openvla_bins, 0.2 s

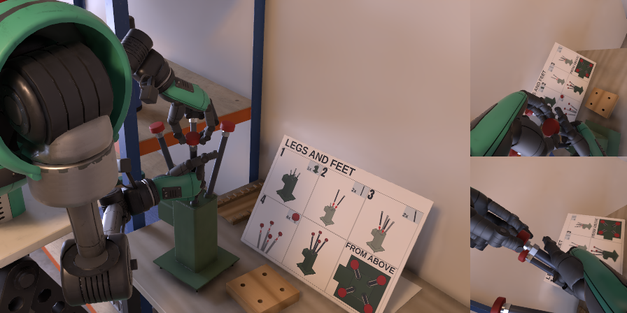R -75 -6 1209, 35 -63 69, 94 25 -24, 0, tips 64 97 78, 22 44 57, 5 45 54, -12 44 54, -29 42 62. L -86 -39 1113, -5 76 65, -98 10 -19, 23, tips 16 -28 124, 24 -67 125, 5 -67 124, -10 -40 63, -21 -40 56. Base. Camera 897, 1 -88 -48

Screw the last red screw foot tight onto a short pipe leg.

128 128 128 128 128 128 0 128 128 128 128 128 128 128 128 128 128 128 128 128 128 128 128 128 128 124 191 181 22 127 129 129 128 129 128 128 128 128 128 128 127 128 128 127 128 128 128
